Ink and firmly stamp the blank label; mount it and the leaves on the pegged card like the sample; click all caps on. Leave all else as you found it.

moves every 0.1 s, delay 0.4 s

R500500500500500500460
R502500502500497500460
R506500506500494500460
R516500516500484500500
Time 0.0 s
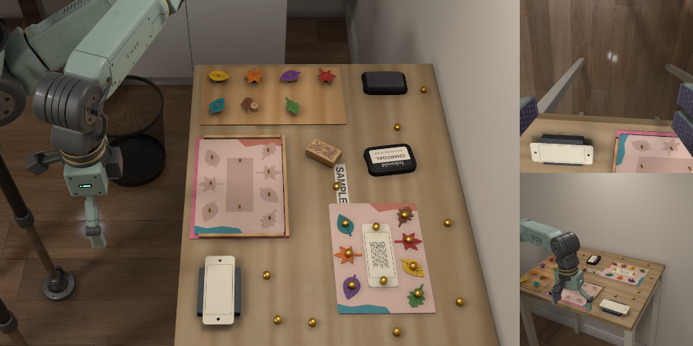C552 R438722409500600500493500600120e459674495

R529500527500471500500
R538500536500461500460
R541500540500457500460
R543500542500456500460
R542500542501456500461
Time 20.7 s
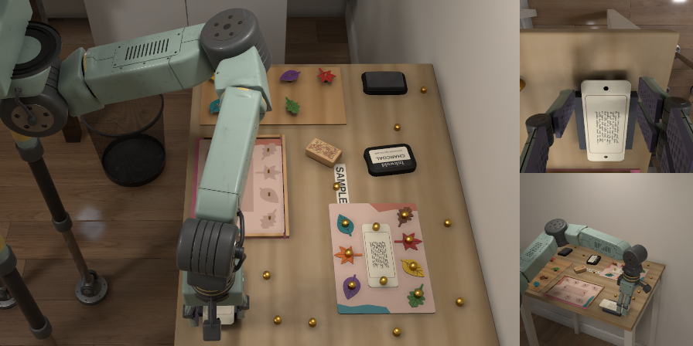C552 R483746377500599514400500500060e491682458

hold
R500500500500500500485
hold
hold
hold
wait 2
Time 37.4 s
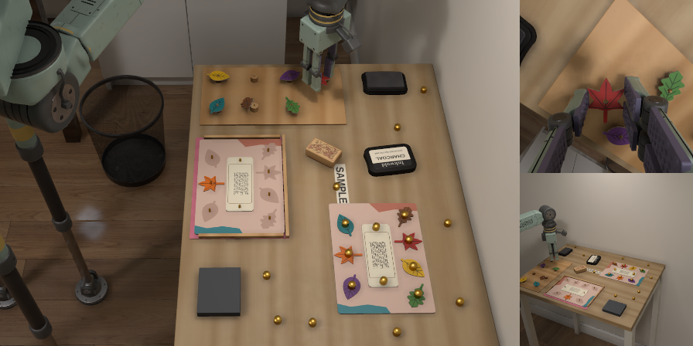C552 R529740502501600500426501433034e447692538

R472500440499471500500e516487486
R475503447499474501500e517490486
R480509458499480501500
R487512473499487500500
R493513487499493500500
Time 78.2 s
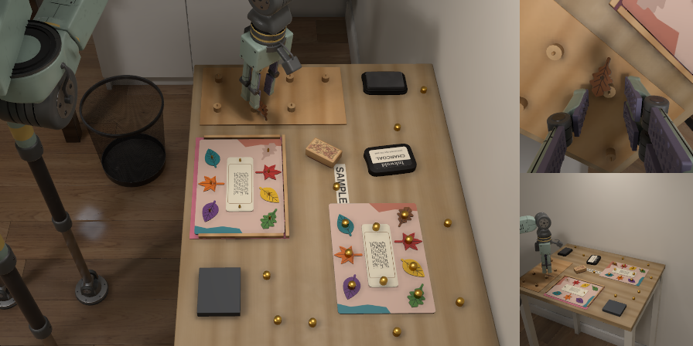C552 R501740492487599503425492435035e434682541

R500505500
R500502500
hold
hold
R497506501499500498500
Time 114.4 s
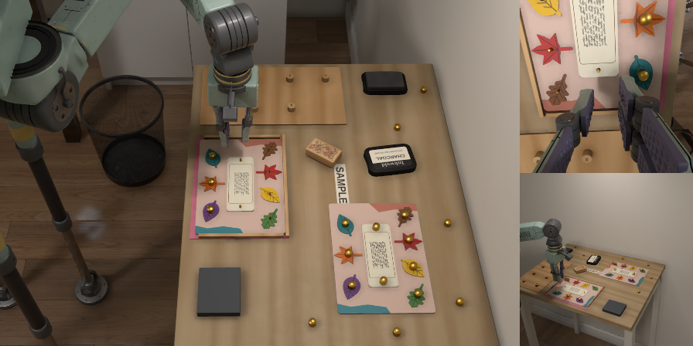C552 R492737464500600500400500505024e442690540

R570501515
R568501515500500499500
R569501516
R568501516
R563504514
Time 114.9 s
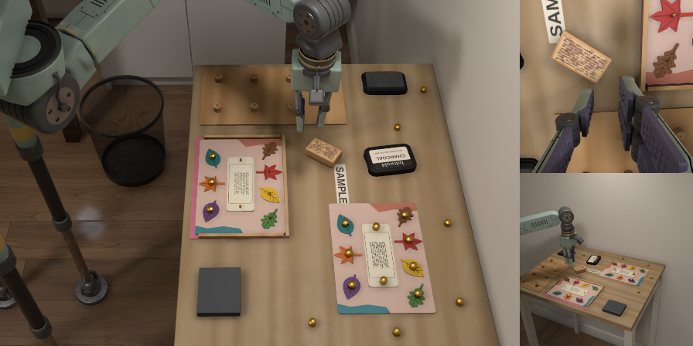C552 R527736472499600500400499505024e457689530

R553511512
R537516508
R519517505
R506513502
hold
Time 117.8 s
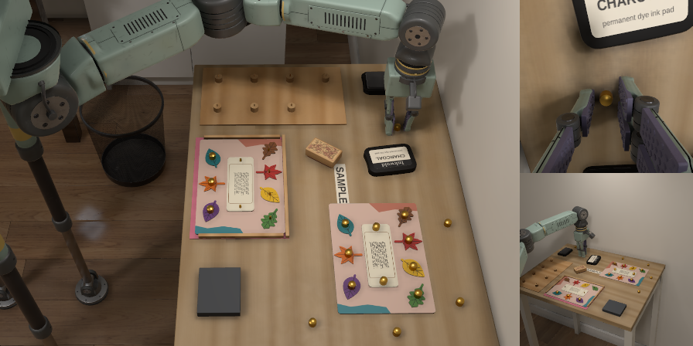C552 R568750481500600500400500505021e482697505

hold
hold
R499495500
R497486500
R487474497
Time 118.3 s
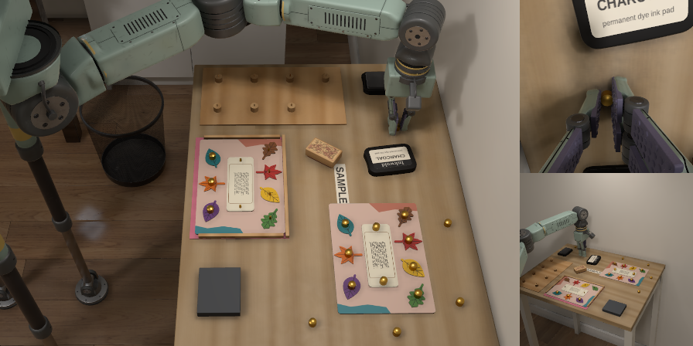C552 R568750481500600500400500505010e482697505

R470463491
R452466485
R439481483
R434495481
R432499480
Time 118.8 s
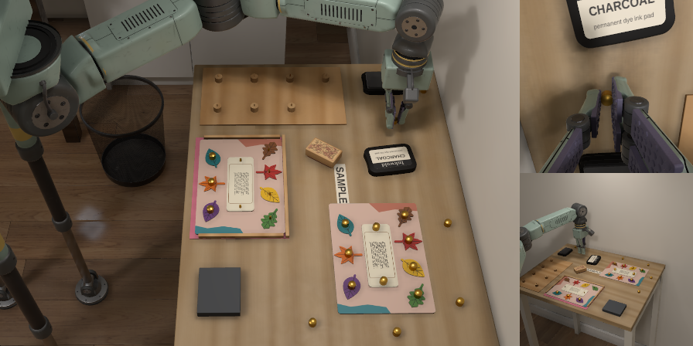C552 R565743480500600500400500505010e480695507

R430500480
R431501480
R431501480
R431500480e475500516
R437503482
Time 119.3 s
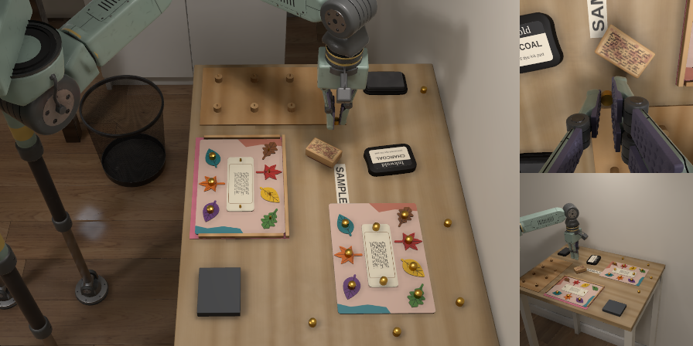C552 R532736471502600500400502505010e463688525

R447510484500500502500
R464514489
R482515494
R494511498
R499505499
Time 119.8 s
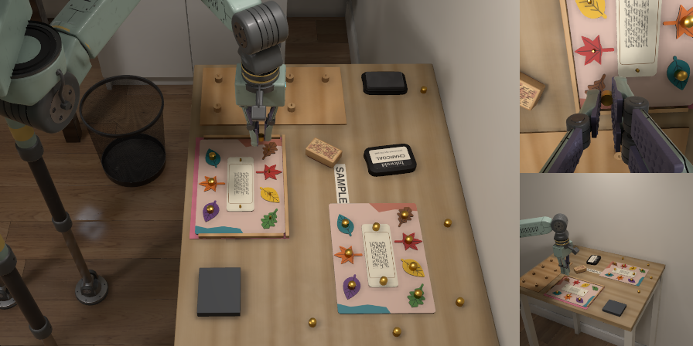C552 R498736462502600500400502505010e448687535

hold
hold
R501507500
R501513500
R500515500
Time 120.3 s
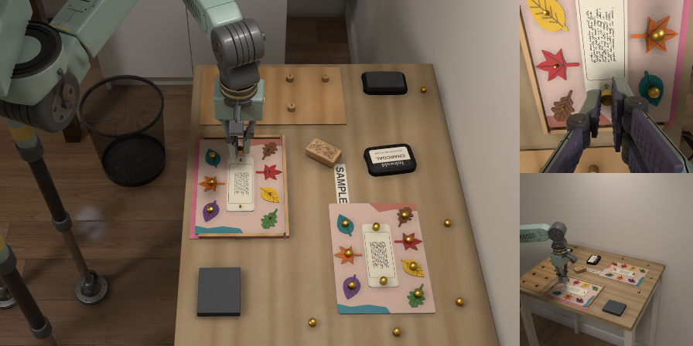C552 R491742459500600500400500505010e446689537

R500512500
R500508500
R500506500
R500506500
R500507500
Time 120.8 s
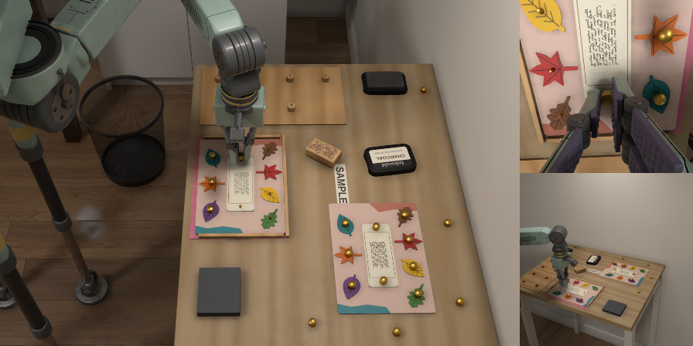C552 R491747459500600500400500505010e447691537

R500509500
R500510500
hold
hold
R500504500
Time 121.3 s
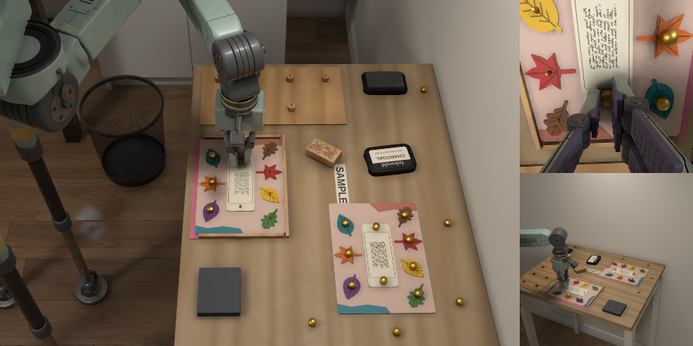C552 R491748459500600500400500505010e447692538

R500501500
R500500500
hold
hold
R500500500500500500514
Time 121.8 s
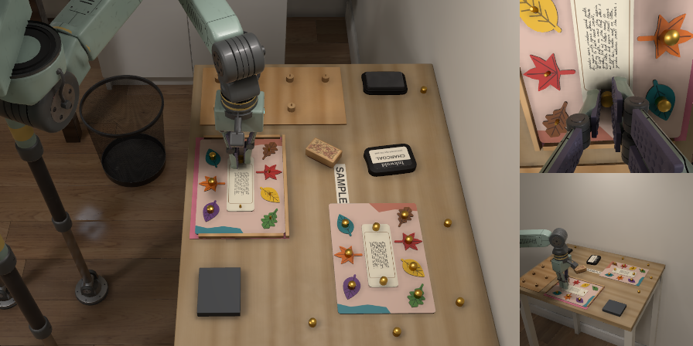C552 R491749459500600500400500505010e447692538

hold
hold
hold
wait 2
R500495499
R501486498
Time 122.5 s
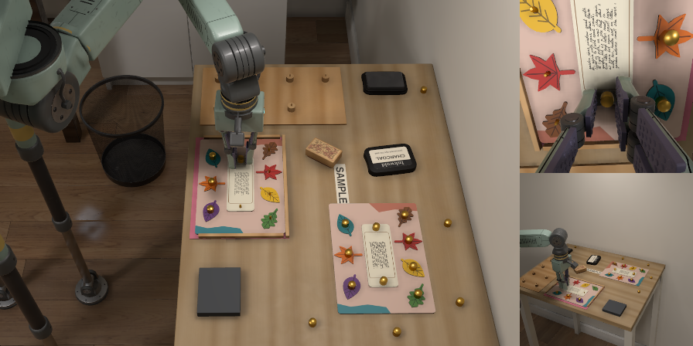C552 R491749459500600500400500505018e447692538

R504477489
R509471474
R515475458
R520487445
R523497438
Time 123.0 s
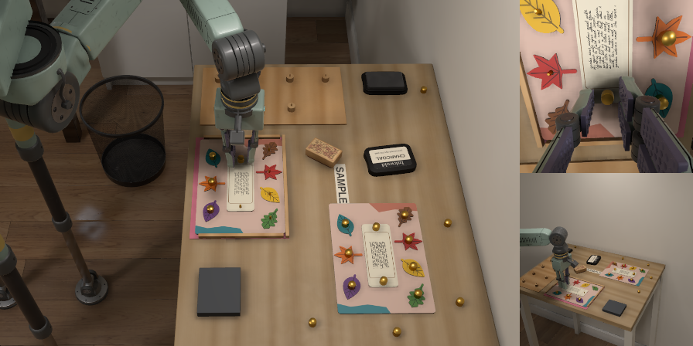C552 R491746459500600500400500505024e447691537

R523501438
R523500436
R523500436
R523501437
R524501436
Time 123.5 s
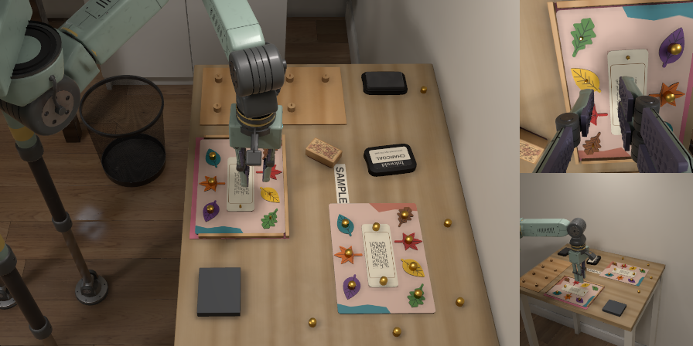C552 R499737436500600501400500505024e466682520

R523501438
R523500437
R521505443
R517512455499500499500
R512516470
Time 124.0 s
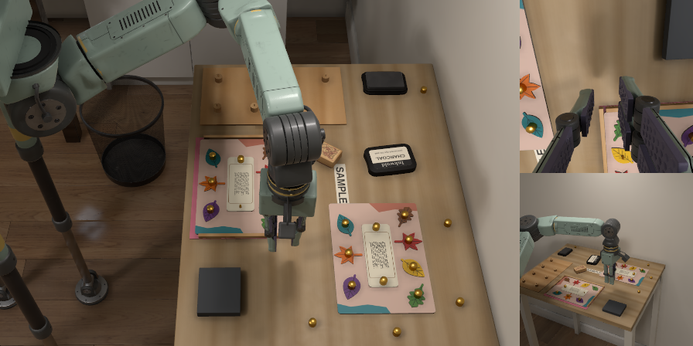C552 R511737403499600501400499505024e485680489

R506516487
R503512497
hold
hold
hold
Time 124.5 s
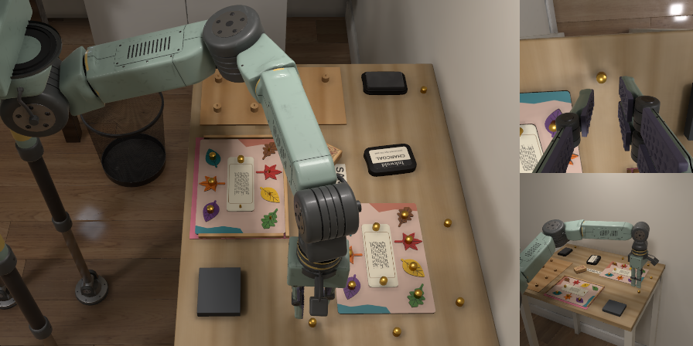C552 R520740377499600501400499505024e491684461

R500507501
R501514501
R501515500
R500512500
R500509500
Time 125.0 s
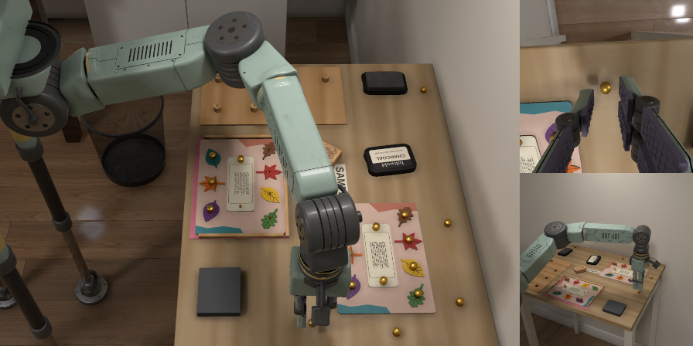C552 R521743376500600500400500505024e492685461

R500506501
R500503500
R500501500
hold
hold
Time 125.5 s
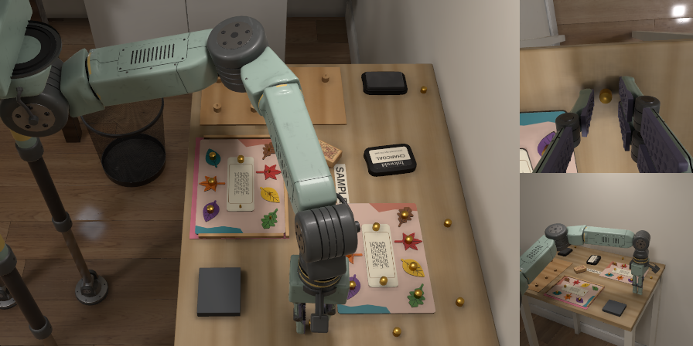C552 R521750376500600500400500505024e492688462

R500500500500500500476
hold
hold
hold
hold
hold
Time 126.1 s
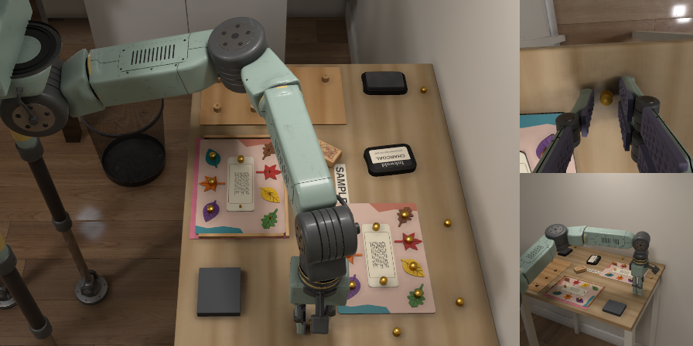C552 R521750376500600500400500505024e492689462

hold
hold
R500495501
R499486502
R494475511
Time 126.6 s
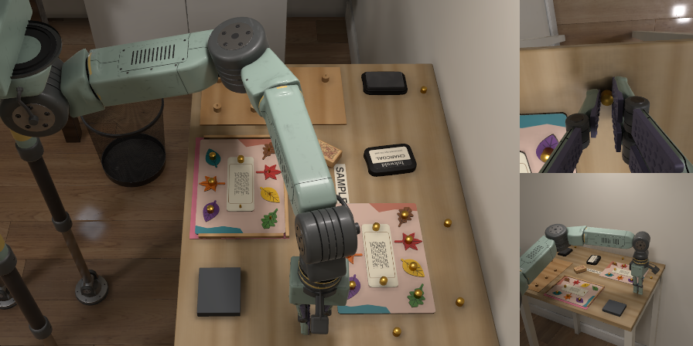C552 R521750376500600500400500505010e492689462

R486466526
R478469542
R471482554
R468495560
R467500562
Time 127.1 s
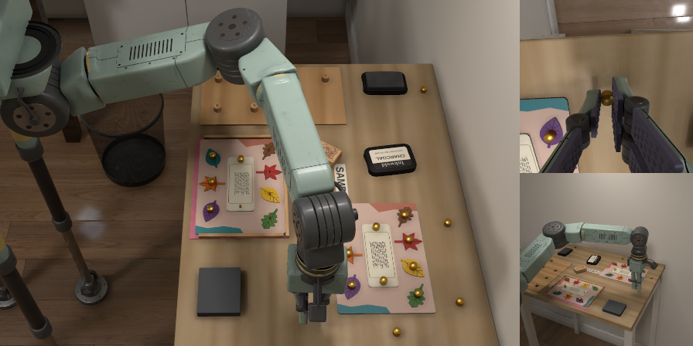C552 R519743379500600500400500505010e492686464

R467501561
R467501561e469503558
R469503557e468507554
R474507548
R483511532
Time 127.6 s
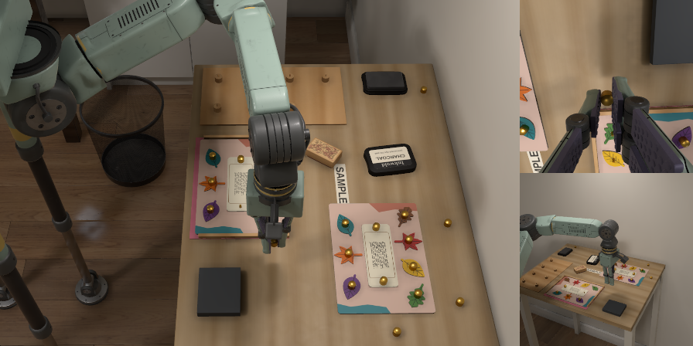C552 R504736408501600499400501505010e483679493

R491514516
R497512505
hold
hold
hold
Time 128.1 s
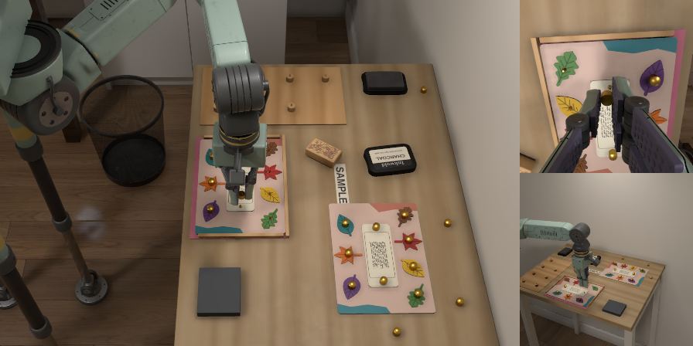C552 R492739432501600500400501505010e468682518

R501507500
R501513500
R500514500
R500511500
R499509500
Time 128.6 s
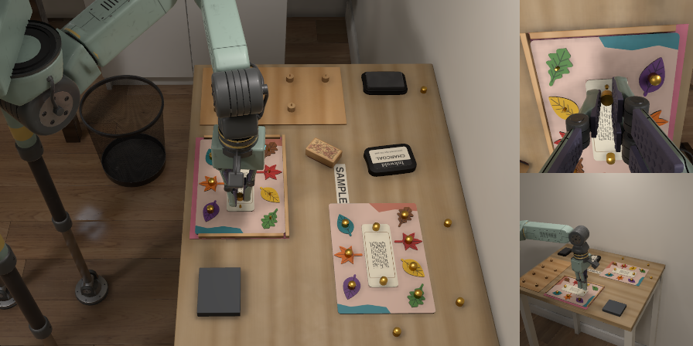C552 R491742432500600500400500505010e467683519

R500507500
R500506500
R500507500
R500509500
R500510501
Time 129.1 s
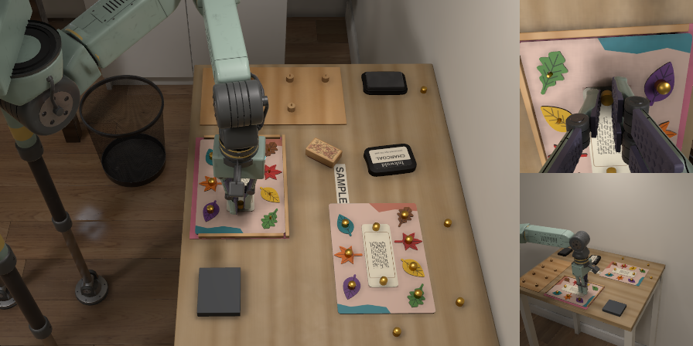C552 R491748432500600500400500505010e468686520

hold
hold
R500504500
R500500500
R500499500
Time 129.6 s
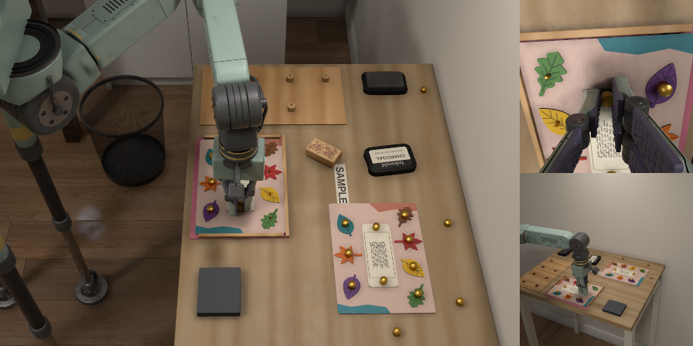C552 R491749432501600500400501505011e468686520

hold
hold
hold
R500499500500500500513
hold
hold
